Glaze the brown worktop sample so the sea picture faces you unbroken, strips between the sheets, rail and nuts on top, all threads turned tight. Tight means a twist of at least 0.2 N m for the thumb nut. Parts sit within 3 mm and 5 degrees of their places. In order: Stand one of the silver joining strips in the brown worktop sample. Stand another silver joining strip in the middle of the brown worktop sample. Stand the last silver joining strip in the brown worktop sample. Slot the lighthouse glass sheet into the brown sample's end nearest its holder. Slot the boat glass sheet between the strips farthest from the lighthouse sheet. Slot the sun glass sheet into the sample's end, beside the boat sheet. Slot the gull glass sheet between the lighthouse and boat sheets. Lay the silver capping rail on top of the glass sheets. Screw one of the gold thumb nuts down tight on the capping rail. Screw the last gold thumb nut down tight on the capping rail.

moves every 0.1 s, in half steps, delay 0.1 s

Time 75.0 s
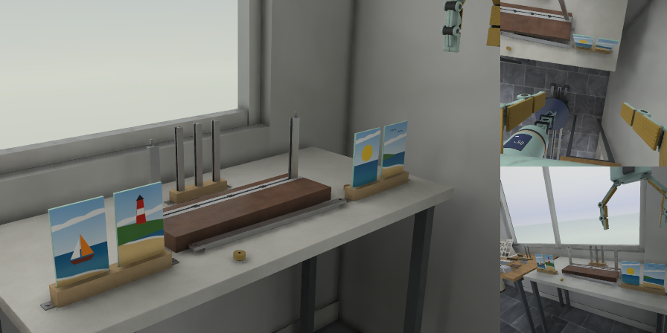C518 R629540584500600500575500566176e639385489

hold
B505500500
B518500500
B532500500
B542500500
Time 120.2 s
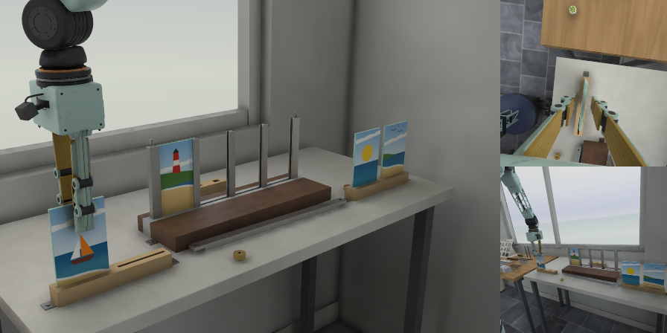C518 R425607490501600499435501576040e505438470

R500562500
R500536500
R500518500
R500506500
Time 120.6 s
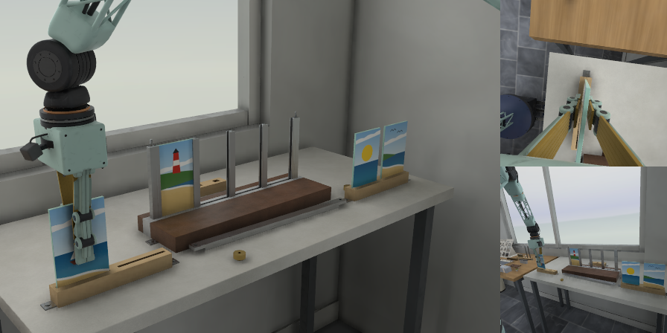C518 R425622490501600500435500576015e499447471

hold
hold
R500498500500500500485
hold
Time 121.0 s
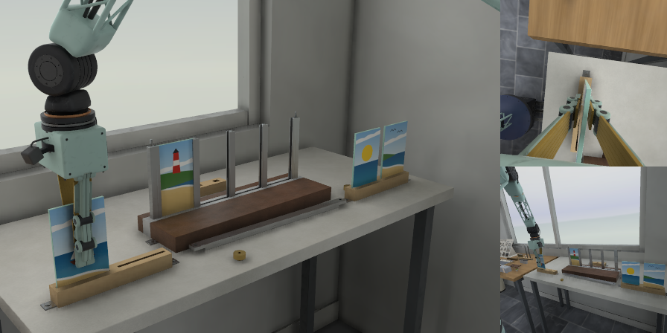C518 R425622490500600500435500576015e499447471

R500500500
hold
hold
hold
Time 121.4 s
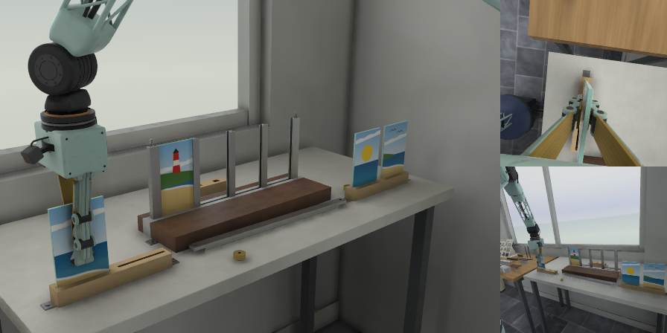C518 R425622490500600500435500576005e499447471

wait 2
R500488500
R500470500
R500442500
R500418500
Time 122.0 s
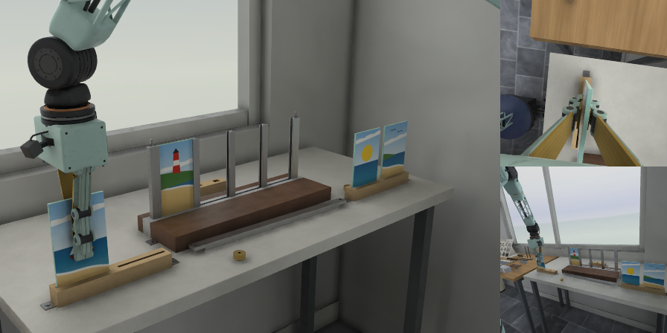C518 R425618490500600500435500576005e500445471

R500394500
R500374503
R506366511
R515368522
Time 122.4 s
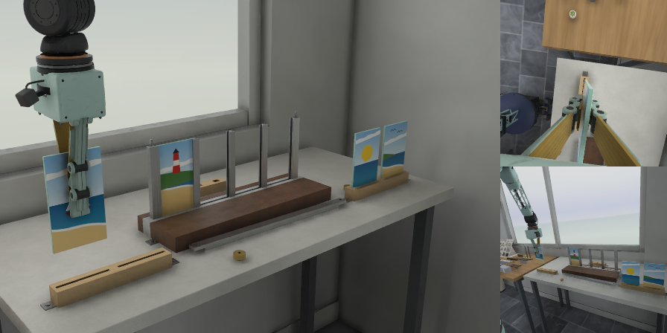C518 R425595491499600501435499576005e509432469

R526376540
R539384559
R551406581
R562430596
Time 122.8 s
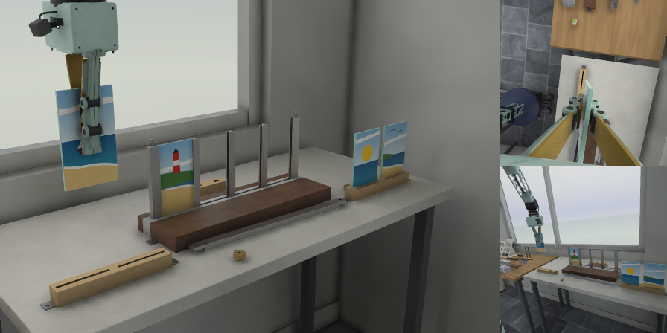C518 R432569500499600500435499576005e523418470

R570456608
R573474614
R574490615
R576496613
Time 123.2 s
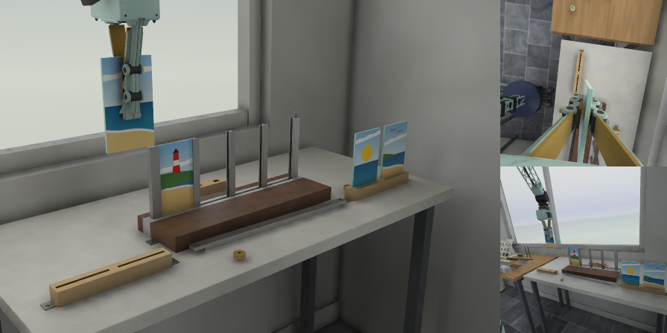C518 R447561523499600499435500576005e535410481

R576500616
R576500616
R576500616
R577498615
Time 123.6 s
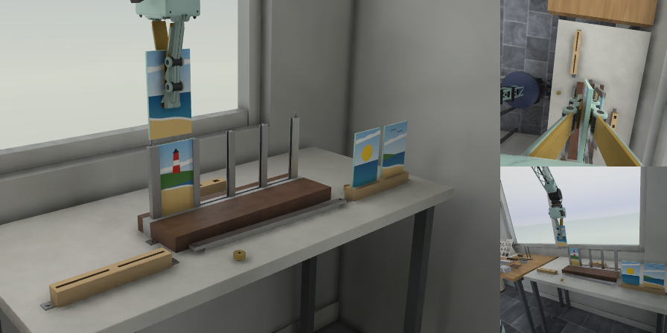C518 R463561548499600499435500576005e543409493

R574498615
R574500615
R574500615
R574500615
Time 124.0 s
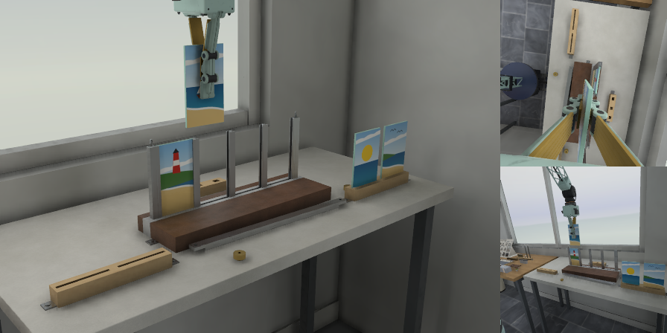C518 R479560572500600499435501576005e552410506

R573500614
R571500609
R563508594504498498500
R551516575
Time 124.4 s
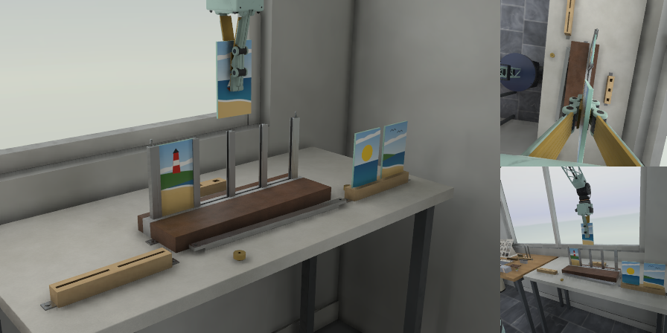C518 R495561596500600499435501576005e559413520

R531530549504500498500
R514538526
R505534510
R501518501
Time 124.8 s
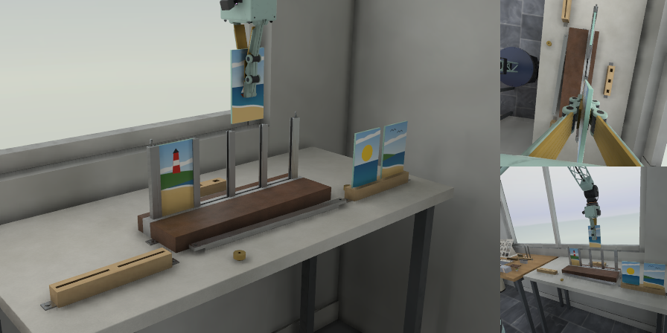C518 R501568606500600499434501575005e562418528

hold
R499500499
hold
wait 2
R499500501
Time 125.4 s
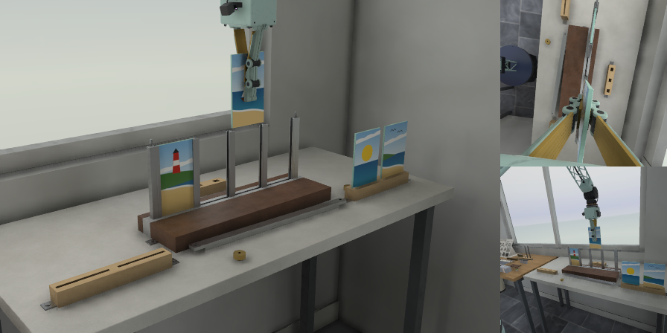C518 R501569605500600500434500575005e561419528

R499504501
R500510500
R500510500
R500510500
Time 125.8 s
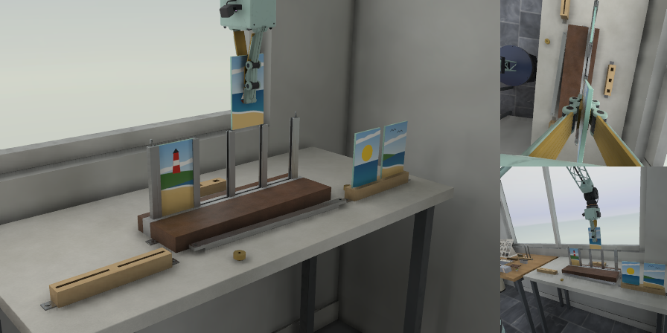C518 R501571606500600500434500575005e561420529

R500510500
R500508500
hold
hold
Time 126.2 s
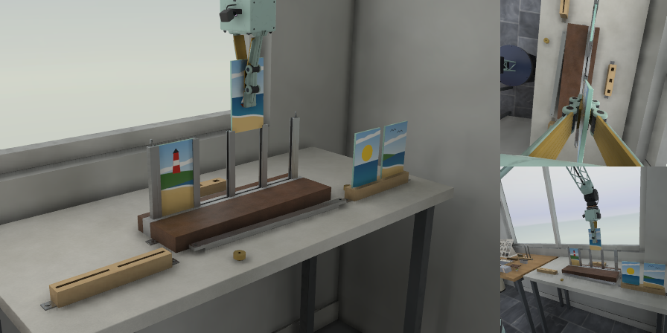C518 R501573606500600500434500575005e560421529

R500508500
R500524500
R500546500
R501562499501500501500
R501580499
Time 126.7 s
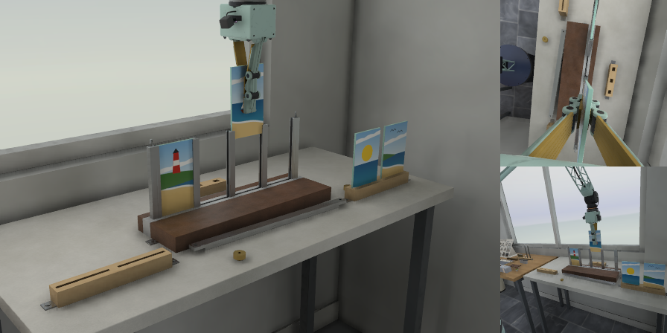C518 R501578606500600500434500575005e559423531

R501592499
R500596500
R501592499501500501500
R501580499
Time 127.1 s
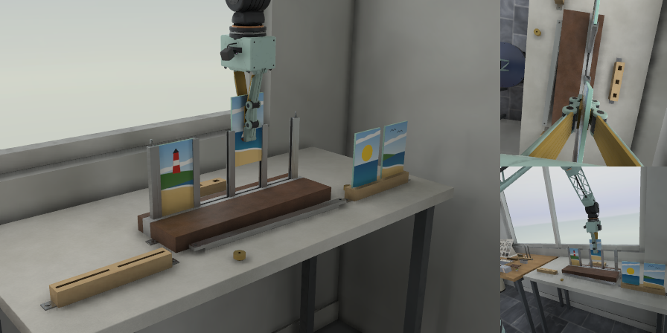C518 R501597606500600500434500575005e554432537

R501564499
R500546500
R500530500
R500518500
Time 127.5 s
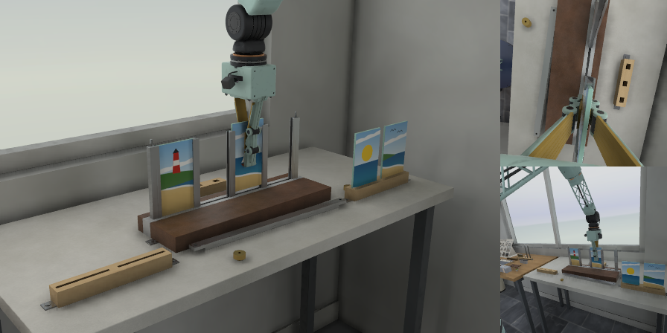C518 R501612605500600501434499575005e550441542

R501510499
hold
hold
hold
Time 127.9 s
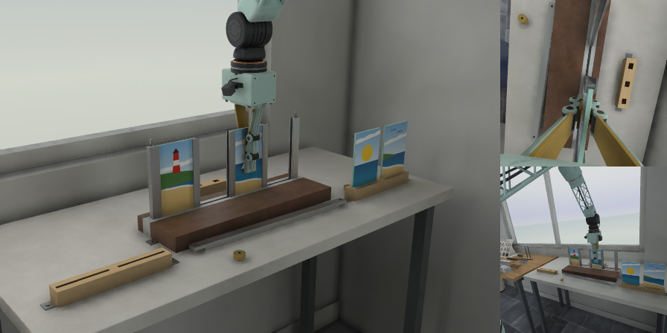C518 R501616605499600501434499575005e549442543

R500500500500500500534
hold
hold
hold
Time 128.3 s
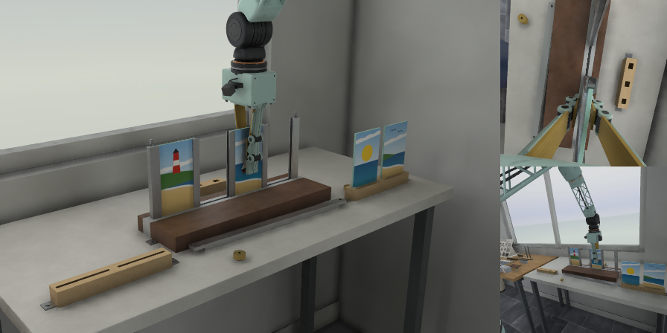C518 R501616605499600501434499575027e549442543

hold
hold
R500494500
R500482500
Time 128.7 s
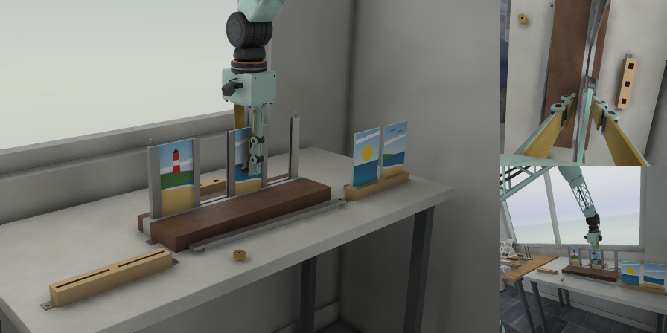C518 R501615605499600501434499575040e549442543

R500460500
R500438500
R500416500
R500396500
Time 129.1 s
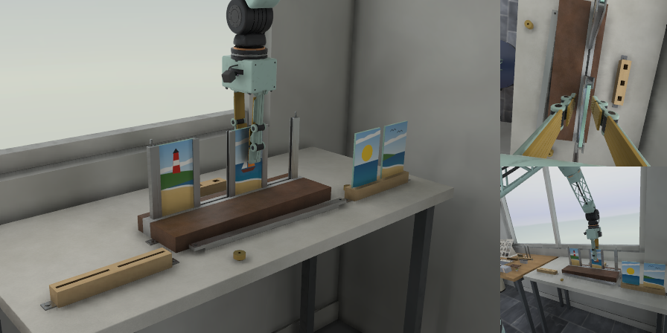C518 R501605605499600501434498575040e552437540

R501388499
R503394500
R514416505
R535442509
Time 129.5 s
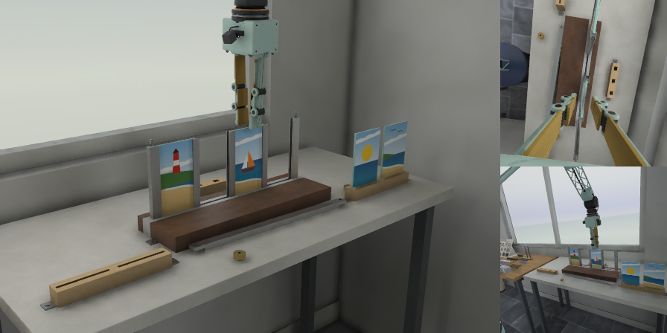C518 R502582605499600502434498575040e558425532

R563470516
R588488522
R609498528
R621500530
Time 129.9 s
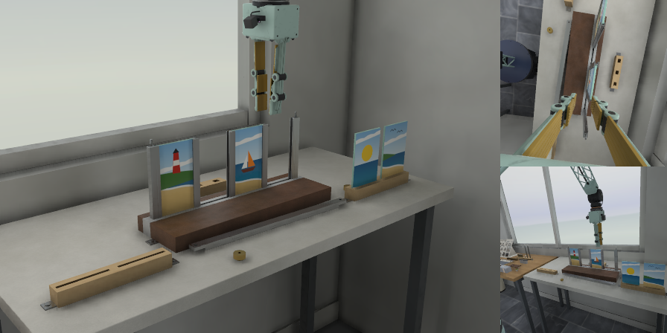C518 R517577609499600501434498575040e567418531

R628500531
R628500531
R628500531498500496500
R628500531
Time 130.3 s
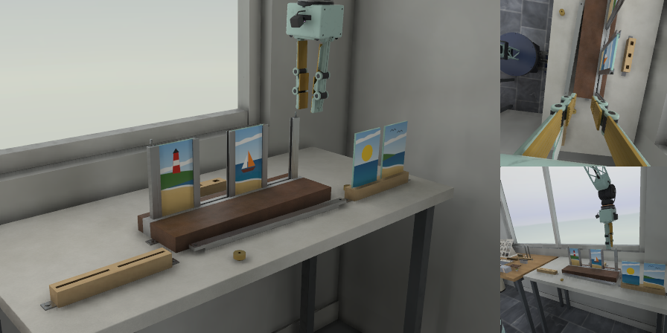C518 R544576616498600501434498575040e582414535

R625502531
R623506530
R608520527
R583540521
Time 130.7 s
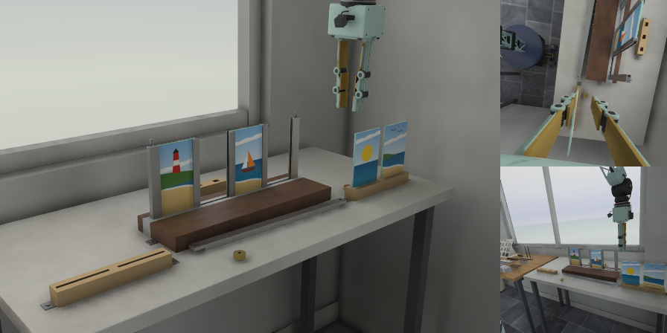C518 R570577622498600500434499575040e597412540

R553552513
R527552508
R510540504
R501524501
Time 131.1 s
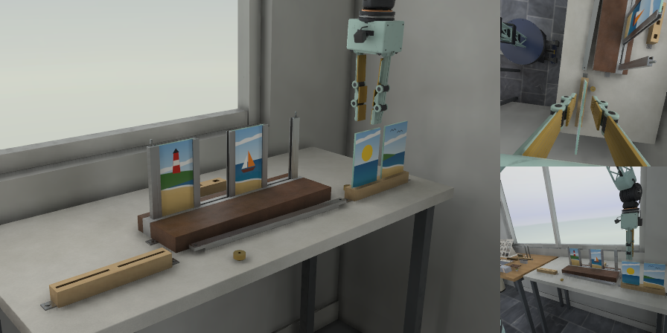C518 R581587625499600500434499575040e603416546

R500512500
hold
hold
hold
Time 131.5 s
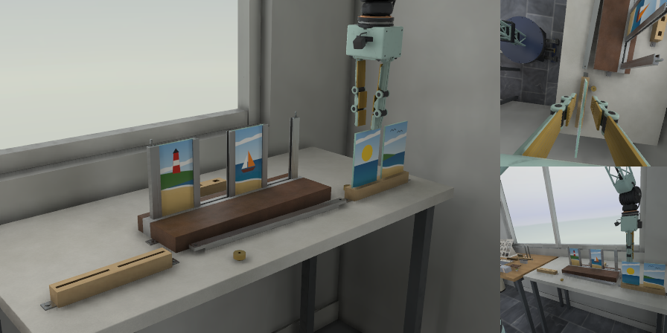C518 R581590625500600500434500575040e602418548

hold
R500500500
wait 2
R499510501
R500522503
R500542503
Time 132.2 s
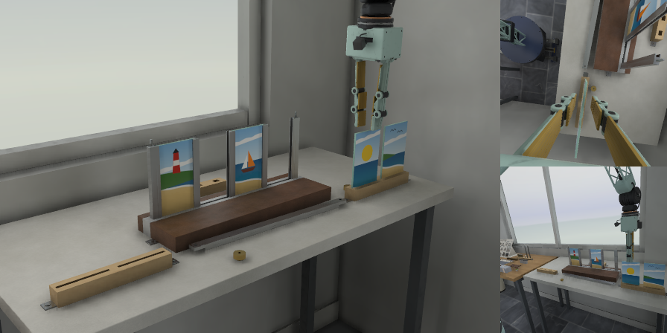C518 R581591625500600500434500575040e602418548

R500556500
R500576500
R500588500
R500588500
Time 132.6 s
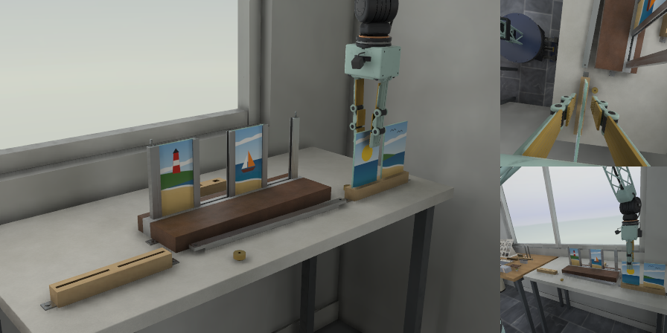C518 R581605625500600500434500575040e600425554

R500576500500500500475
R500556500
R500540500
R500522497
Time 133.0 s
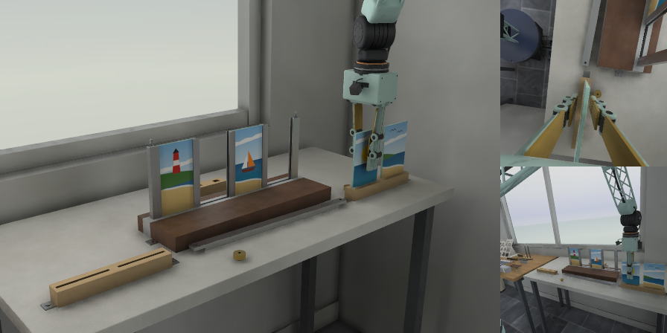C518 R581620625500600499434501575025e598436563

R501512499
R500504500
hold
hold
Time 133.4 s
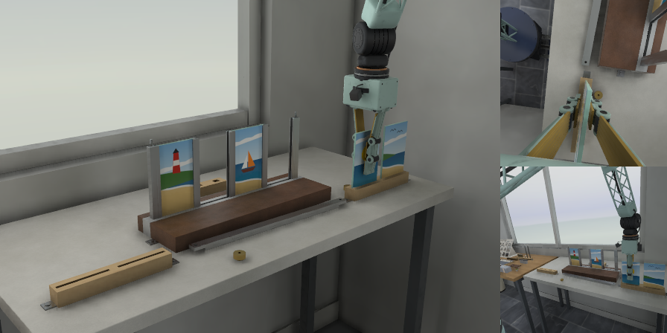C518 R581622625500600500434500575015e598438564

R500500500500500500485
hold
hold
hold
hold
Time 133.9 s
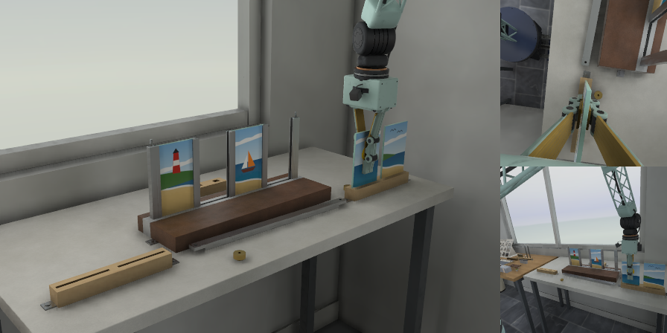C518 R581622625500600500434500575005e597438564

hold
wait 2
R500488500
R500472500
R500446500
